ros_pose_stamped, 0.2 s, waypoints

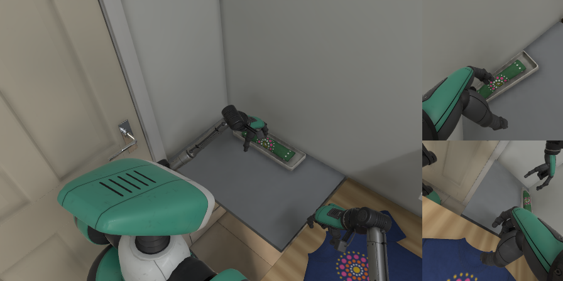R 481 -210 116, 0 3 -100, 7 100 3, 40, tips 15 9 124, 15 84 125, 6 43 74, -10 40 66, -21 39 59. L 626 172 149, 1 6 -100, -100 1 0, 85, tips 14 3 124, 24 -96 126, 6 -97 126, -10 -40 66, -21 -39 59. Base. Camera -55 -398 1090, 44 54 -72, 70 -71 -10
right_pose: {position: {x: 0.4814, y: -0.2096, z: 0.1157}, orientation: {x: -0.035, y: -0.999, z: -0.014, w: 0.001}}
right_gripper: {position: 0.0396}
right_thumb: {thumb_x: 0.0147, thumb_y: 0.0092, thumb_z: 0.1244}
right_index: {index_x: 0.0150, index_y: 0.0844, index_z: 0.1253}
right_middle: {middle_x: 0.0065, middle_y: 0.0432, middle_z: 0.0742}
right_ring: {ring_x: -0.0099, ring_y: 0.0402, ring_z: 0.0662}
right_little: {little_x: -0.0212, little_y: 0.0393, little_z: 0.0591}
left_pose: {position: {x: 0.6264, y: 0.1717, z: 0.1493}, orientation: {x: -0.703, y: 0.711, z: 0.019, w: 0.023}}
left_gripper: {position: 0.0852}
left_thumb: {thumb_x: 0.0145, thumb_y: 0.0034, thumb_z: 0.1243}
left_index: {index_x: 0.0238, index_y: -0.0962, index_z: 0.1257}
left_middle: {middle_x: 0.0064, middle_y: -0.0974, middle_z: 0.1256}
left_ring: {ring_x: -0.0100, ring_y: -0.0401, ring_z: 0.0661}
left_little: {little_x: -0.0215, little_y: -0.0388, little_z: 0.0592}
base: {forward: 0.0000, left: 0.0000, turn_left: 0.000}

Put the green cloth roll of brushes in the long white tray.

right_pose: {position: {x: 0.4815, y: -0.2096, z: 0.1161}, orientation: {x: -0.035, y: -0.999, z: -0.014, w: 0.001}}
right_thumb: {thumb_x: 0.0148, thumb_y: 0.0092, thumb_z: 0.1244}
right_index: {index_x: 0.0150, index_y: 0.0846, index_z: 0.1253}
right_middle: {middle_x: 0.0064, middle_y: 0.0438, middle_z: 0.0737}
right_ring: {ring_x: -0.0099, ring_y: 0.0403, ring_z: 0.0659}
right_little: {little_x: -0.0220, little_y: 0.0395, little_z: 0.0589}
left_pose: {position: {x: 0.6233, y: 0.1703, z: 0.1510}, orientation: {x: -0.702, y: 0.711, z: 0.022, w: 0.019}}
left_gripper: {position: 0.0853}
left_thumb: {thumb_x: 0.0146, thumb_y: 0.0033, thumb_z: 0.1244}
left_index: {index_x: 0.0238, index_y: -0.0964, index_z: 0.1257}
left_middle: {middle_x: 0.0063, middle_y: -0.0966, middle_z: 0.1255}
left_ring: {ring_x: -0.0101, ring_y: -0.0401, ring_z: 0.0660}
left_little: {little_x: -0.0207, little_y: -0.0392, little_z: 0.0576}
base: {forward: -0.0002, left: -0.0001, turn_left: 0.000}
